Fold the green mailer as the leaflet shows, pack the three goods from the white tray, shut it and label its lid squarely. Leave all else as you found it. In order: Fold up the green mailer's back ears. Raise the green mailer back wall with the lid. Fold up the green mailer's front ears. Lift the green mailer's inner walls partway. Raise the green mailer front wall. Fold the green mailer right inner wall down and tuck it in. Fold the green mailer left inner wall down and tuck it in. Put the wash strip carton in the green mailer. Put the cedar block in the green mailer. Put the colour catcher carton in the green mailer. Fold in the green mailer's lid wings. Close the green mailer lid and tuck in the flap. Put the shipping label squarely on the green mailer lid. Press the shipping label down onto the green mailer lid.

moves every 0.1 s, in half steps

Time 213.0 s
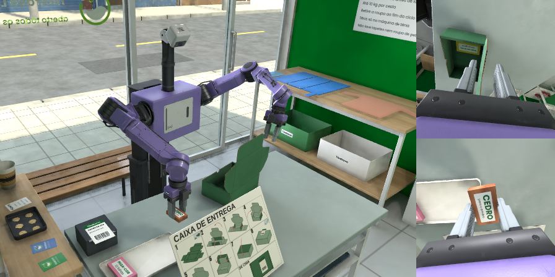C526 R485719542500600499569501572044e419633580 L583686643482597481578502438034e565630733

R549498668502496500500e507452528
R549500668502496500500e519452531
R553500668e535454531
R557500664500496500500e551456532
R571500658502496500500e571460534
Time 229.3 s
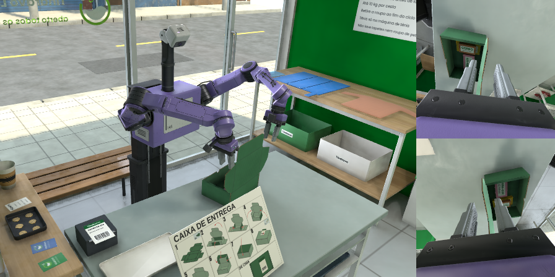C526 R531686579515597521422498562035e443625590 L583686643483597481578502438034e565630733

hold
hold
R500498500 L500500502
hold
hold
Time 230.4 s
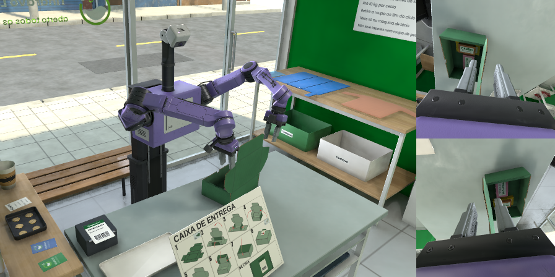C526 R532687580515597521422498562035e443625590 L583687643482597481578502438034e565630733

R512582516e514524486 L482578485
R514582516e514526486 L484578486
R510562514 L486560488
R506540510500500500465 L490538492500500500466
L494520496
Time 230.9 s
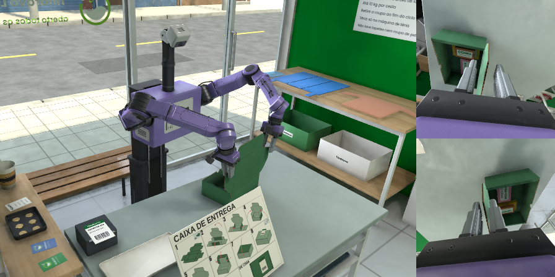C526 R534700582515597522422498562003e446628588 L581699641482597481579502438019e567633731

hold
hold
hold
Le512522506
Le522542511
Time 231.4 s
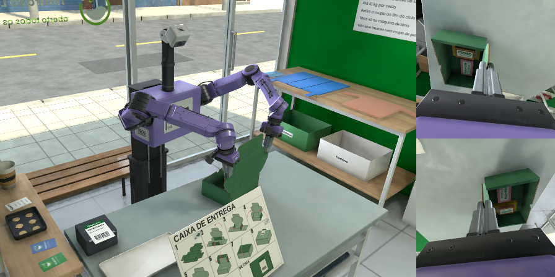C526 R534700582515597521422498562002e446629588 L580700641483597481579502438002e567634731

Le528560513
Le528566513
Le526568511
Le524570509
Re498510492 Le520562505
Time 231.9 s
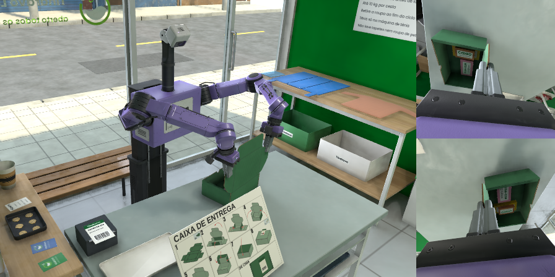C526 R534700582515597521422498562002e446629588 L580700641483597481579502438002e572645733

Re493528478
Re487548466
Re485562460
Re485572458
Re487578460
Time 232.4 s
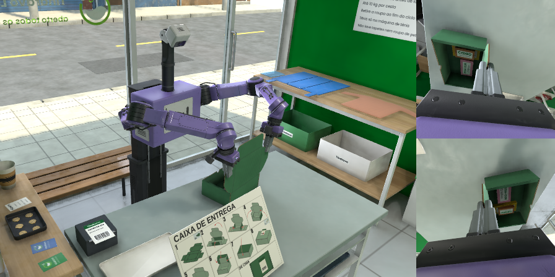C526 R534700582514597521422498562002e444636583 L580700641483597481579502438002e573650734

Re491580464
Re493582468
Re497580474
Re499582478
R500504502502510498500e497572482 L498502502500490502500
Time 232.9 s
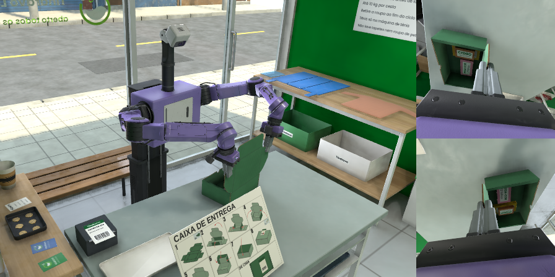C526 R534700582514597521422498562002e443650577 L580700641483597481579502438002e573650733

R494504508502530500500 L490502506500470500500
R490504514500552500500e468522487 L484502508500446500500
R485504520500570500500 L476502509500430500500e497486536
R485504524500578500500 L474502509500424500500
R487504526500580500500 L472502507500422500500
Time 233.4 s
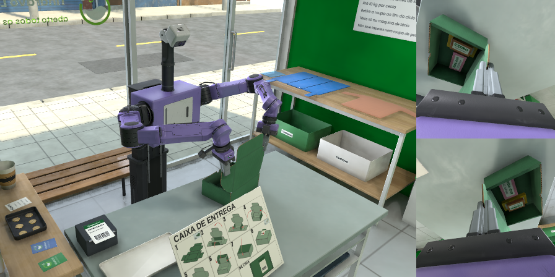C526 R531700585520597514447499585002e438655575 L577700643491597477595501469002e573648738

R491504526500582500500 L472502503502420500500
R493504528500582500500 L470502501502420502500
R495504530500582500500e492470506 L470502497502418502500e488464498
R497504530500582500500e500470508 L470502495502420500500e486462490
R501504528500582500500e510468510 L470502491502420500500e485460480
